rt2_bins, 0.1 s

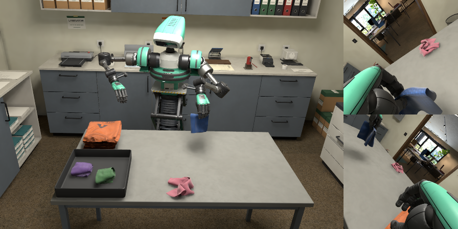R 475 -249 218, 24 21 -95, 70 64 32, 26, tips 15 26 125, 21 68 125, 4 68 125, -13 68 122, -28 70 110. L 613 273 220, 18 4 -98, -95 -26 -18, 0, tips 15 -43 123, 19 -58 125, 5 -56 125, -13 -52 122, -28 -53 109. Base. Camera 2235 296 1012, -89 -11 -44, -14 99 3

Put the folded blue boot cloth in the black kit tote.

0 128 128 128 128 128 128 184 128 128 128 128 128 128 128 128 128 128 128 128 128 128 128 128 128 128 128 128 128 255 128 128 128 128 128 128 128 128 128 128 128 128 128 128 128 131 122 128
